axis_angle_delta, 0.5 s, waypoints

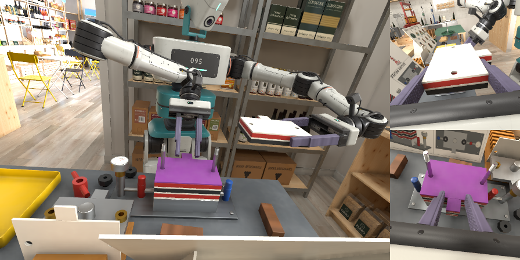R 476 -87 978, 70 -13 -71, -18 -98 0, 46. L 539 170 1073, -19 -97 -17, -98 19 0, 110. Base. Camera 955 -231 1265, -87 29 -39, 26 96 12

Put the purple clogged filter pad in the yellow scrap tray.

right position: 0.0 0.0 -0.1; rotation: -0.04 0.07 1.00 0.5; gripper: 0.6
left position: 0.0 0.0 0.1; rotation: -0.99 0.16 0.01 0.4; gripper: 10.0
base: 0.0 0.0 0.0
